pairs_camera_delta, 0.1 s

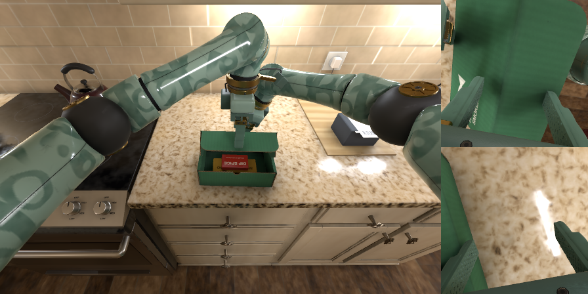R 76 -78 671, -29 47 83, 10 -85 52, 90. L 46 -36 484, 0 74 68, -4 68 -74, 70. Base. Head 0 46. Camera 512, 0 -70 -72

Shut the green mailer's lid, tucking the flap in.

R: position x=+0 y=+0 z=+0 | L: position x=-1 y=+24 z=+7 rotation rx=+4.5 ry=+0.4 rz=-0.3 | base forward=+0 left=+0 turn_left=+0.0
